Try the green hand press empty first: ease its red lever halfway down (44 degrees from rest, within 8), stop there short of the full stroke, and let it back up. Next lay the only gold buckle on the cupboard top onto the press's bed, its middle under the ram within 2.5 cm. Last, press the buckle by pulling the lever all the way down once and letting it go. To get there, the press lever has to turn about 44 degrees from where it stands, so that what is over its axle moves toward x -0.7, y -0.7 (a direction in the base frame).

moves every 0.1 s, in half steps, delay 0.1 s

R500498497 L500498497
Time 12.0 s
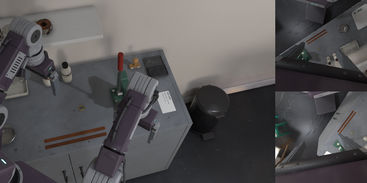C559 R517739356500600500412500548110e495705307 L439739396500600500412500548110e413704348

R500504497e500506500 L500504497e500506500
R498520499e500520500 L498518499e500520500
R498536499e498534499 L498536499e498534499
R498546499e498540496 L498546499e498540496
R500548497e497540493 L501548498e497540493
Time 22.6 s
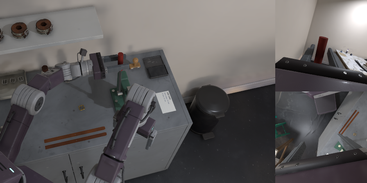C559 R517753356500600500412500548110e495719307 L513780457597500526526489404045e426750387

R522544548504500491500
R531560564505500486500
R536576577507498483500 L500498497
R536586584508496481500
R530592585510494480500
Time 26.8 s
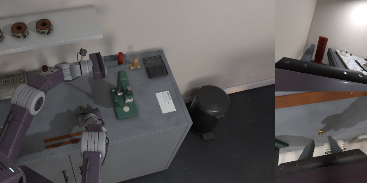C559 R462862441469563571408500460046e484766354 L513780457597500526526489404045e426749387

R484528533
R488526523
R493520510
R499510502
hold
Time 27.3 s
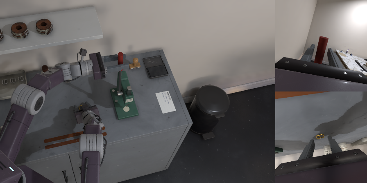C559 R459868448469563571408500460046e482777356 L513780457597500526526489404045e426749387

R501498498500502500500
hold
hold
hold
R500502497
R500506497
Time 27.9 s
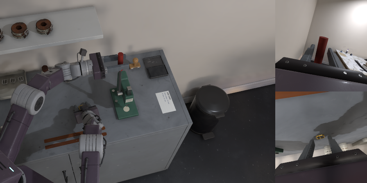C559 R459868448470563571408500461046e482778356 L513780457597500526526489404045e426749387

R501510496
R501510496502500501476
R500498497500500500500
hold
hold
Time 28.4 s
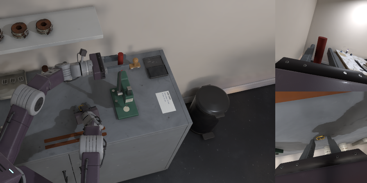C559 R459869448469562572408500461027e482779356 L513780456597500526526489404045e426750387

hold
hold
R501498496500500500506
R501494496
R505478489
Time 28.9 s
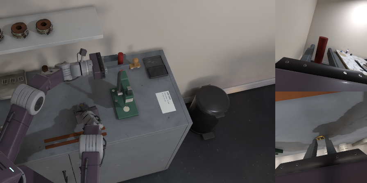C559 R459869448469563571408500461027e482779356 L513780457597500526526489404045e426749387

R507460483
R508456481
R506462485
R503478490
hold
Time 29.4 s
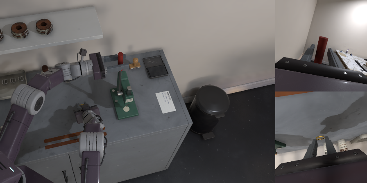C559 R461861445470563572408500461027e483769355 L513780457597500526526489404045e426749387

hold
hold
R517494493
R538492488498502499500
R563488481498504499500
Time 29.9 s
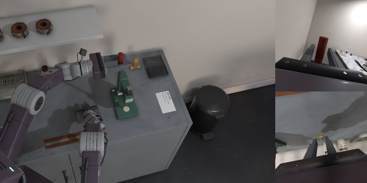C559 R462860444470563571408500461027e484768354 L513780457597500526526489404045e426749387

R585486477497506500500
R604484468497506500500
R614484464497506500500
R619488464498506499500
R621494468500508500500
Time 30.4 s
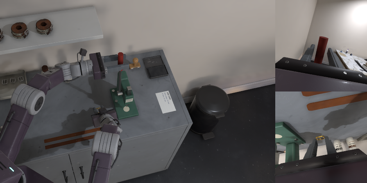C559 R485857437473564571406499465027e497761351 L513780457597500526526489404045e426749387

R623500472502510501500
R617506480503508500500
R595514501503506500500
R567520526503506500500
R528522547
